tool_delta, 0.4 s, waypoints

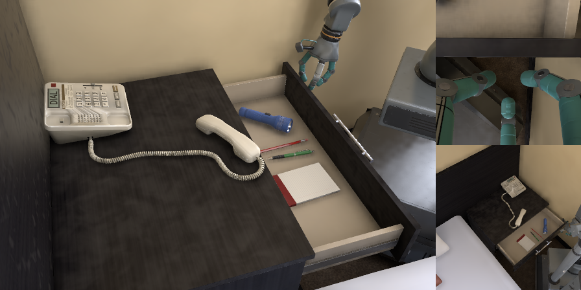R 298 739 1095, -20 98 -6, 20 10 97, 35, tips 0 -25 147, 22 13 147, -22 13 146. Camera 815, 1 68 74, 100 -1 0

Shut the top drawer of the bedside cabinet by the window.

R533481510502504500501t500500500i500500500m500500500
